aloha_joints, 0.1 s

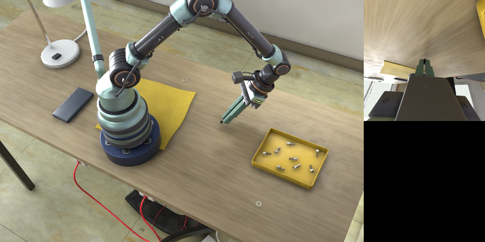R joints 6 46 100 72 0, 285 -30 36, -61 6 -79, -10 -99 0, 4. Camera 76 -762 980, 7 63 -78, 97 -24 -11
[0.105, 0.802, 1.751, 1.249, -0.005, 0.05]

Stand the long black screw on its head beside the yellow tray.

[0.104, 0.625, 1.906, 1.010, -0.002, 0.00]
